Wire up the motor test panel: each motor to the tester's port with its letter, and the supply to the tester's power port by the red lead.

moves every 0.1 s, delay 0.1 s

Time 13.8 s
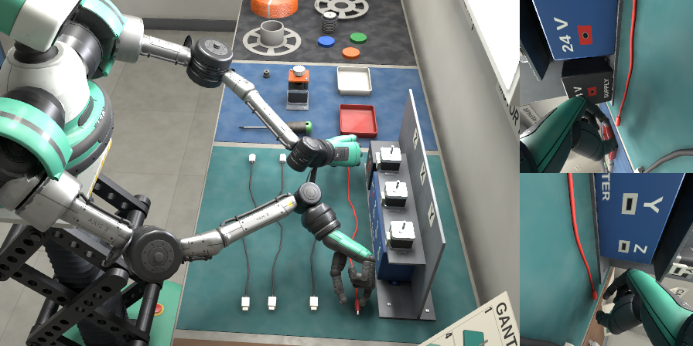C543 R545734413494559419600500493012t515527624i515565625m506544574r490540566l479539560e450697412 L551734520506559581400500507012t515472624i515435626m506456575r490460566l478461560e469678542

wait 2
R506503504500499500500 L506503499500501500500
R510506507500498500500 L511507499
R508509506 L508512499500501500500
R503510502 L503513500500501499500
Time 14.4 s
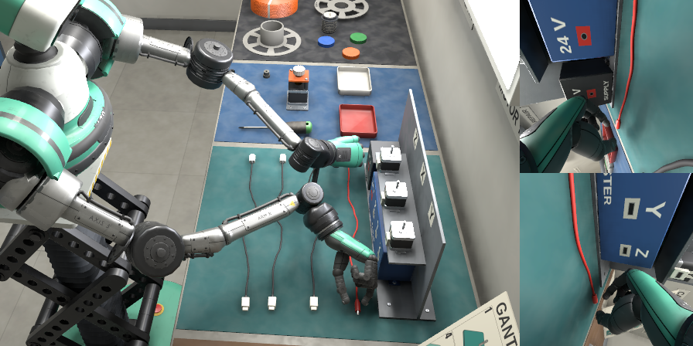C543 R548735414495559419600500494012t515528624i515565625m506544574r490540566l479539560e451695414 L553735520506559581400500508012t515472624i515435626m506456575r490460566l478461560e469678540

R500508500 L500510500
R499506500 L500506500
L499503500
hold
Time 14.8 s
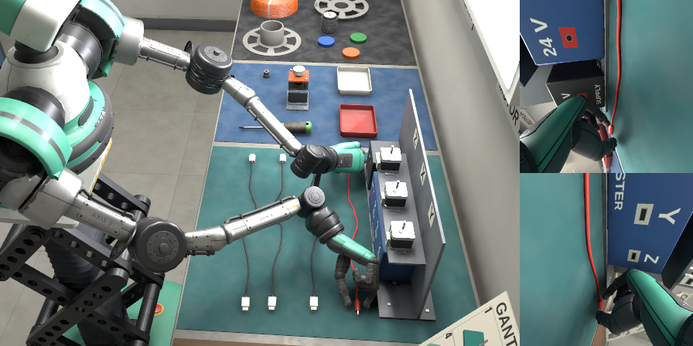C543 R548739415496559419600500495012t515528624i515565625m506544574r490540566l479539560e451695416 L554740520507559580400500509012t515472624i515435626m506456575r490460566l478461560e468680538

L500500500
hold
hold
Rt500503500i500499500 Lt500497500i500504500
Rt500505500i500496500 Lt500495500i500506500
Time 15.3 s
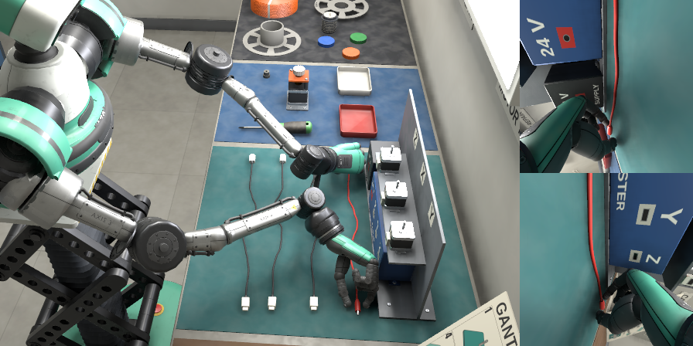C543 R548739415496559419600500495012t515528624i515565625m506544574r490540566l479539560e451695416 L554740520507559580400500509012t515472624i515435626m506456575r490460566l478461560e468680538

Rt500505500 Lt500495500i500506500
Rt500504500i500496500 Lt500495500i500507500
Rt500504500i500496500 Lt500496500i501507500
Rt500504500i500496500 Lt500496500i501507499
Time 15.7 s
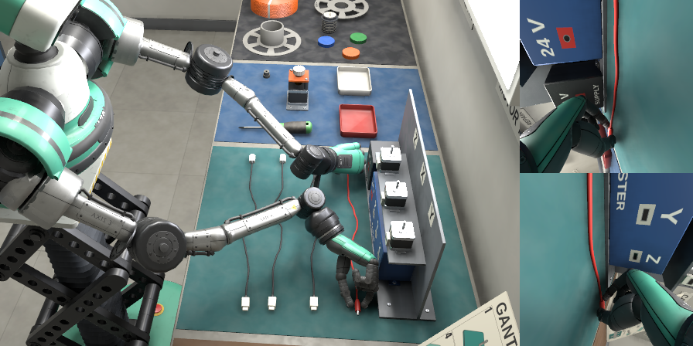C543 R548739415496559419600500495005t515533624i515561625m506544574r490540566l479539560e451695416 L554740520507559580400500509003t515467624i516441626m506456575r490460566l478461560e468680538

Rt500504500i500496500 Lt500499500i501504499
Rt500504500i501496500 Lt501495498i501507497m500500499r500500499l501500499
Rt500502499i500497499 Lt501490496i502511496m500500497r500500497l501500497
R500500500t501505498i501494498m500500497r500500498l500500498 Lt501490497
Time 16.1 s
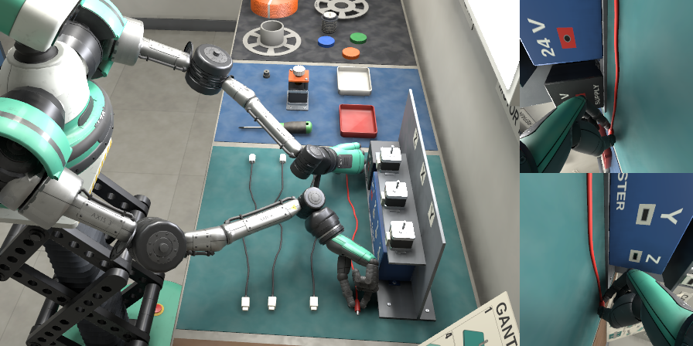C543 R548739415496559419600500495000t515536625i516558626m506544574r490540566l479539560e452695416 L554740520507559580400500509001t515466624i516445626m506456574r490460566l479461559e468680538

Rr500500497l501500497 Li501509497m500500497r500500497l501500497
Rt501507498i501493498m500500497r500500497 Lm500500497r500500497l501500497
Rm500500497r500500497l501500497 Lm500500497r500500497
Rt501507498m500500497r500500497
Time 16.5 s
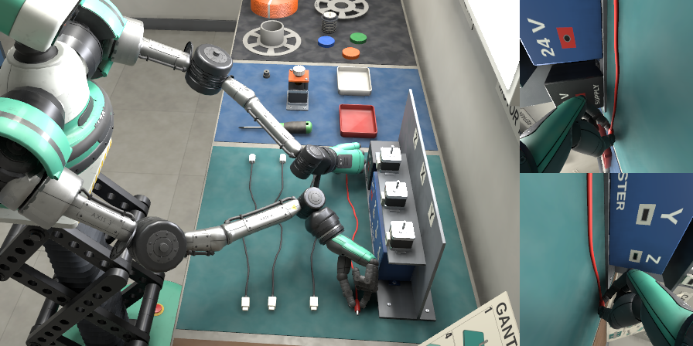C543 R548739415496559419600500495000t515536624i516557625m506544571r490540563l479539557e452695416 L554740520507559580400500509000t515465624i516445626m506456571r490460562l479461556e468680538

Rm500500497r500500497l500500498 Lm500500497r500500497l500500498
R500498501t501508498m500500497l500501498
R499491504500499500500i501493498m500500497r500501498 L500499500500503500500m500500497r500499497l500499498
R498483509500497500500m500500497l500501498 L499497500500507500500
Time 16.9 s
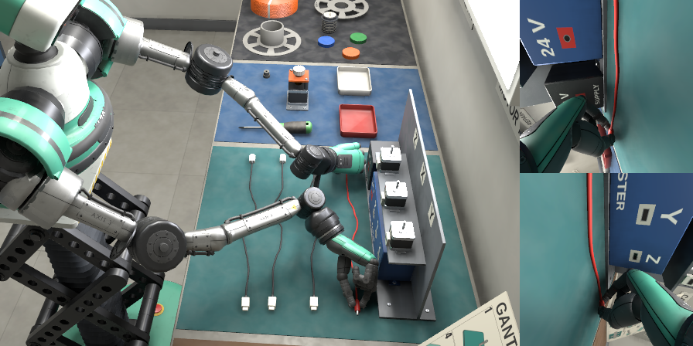C543 R548738415496559419600500495000t515537624i516557626m506544567r490540560l479540554e451695416 L554740520508559580400500509000t514465624i516445626m506456567r490460559l479461553e468680539

R494480519500490500500r500501498 L498496501500513500500t502491497m500500497l500499499
R491481529500484500500i501492497m500500498l500501499e490508483 L498496501500517500500r499499499l500499499e496492532
R490486533500481500500t501508497r499501499l500501499 L497496501500519500500
R491490533500480500500t501509497m500500498r499501499l500501499 L497496501500519500500t502492498m500499498r500499499l500499499
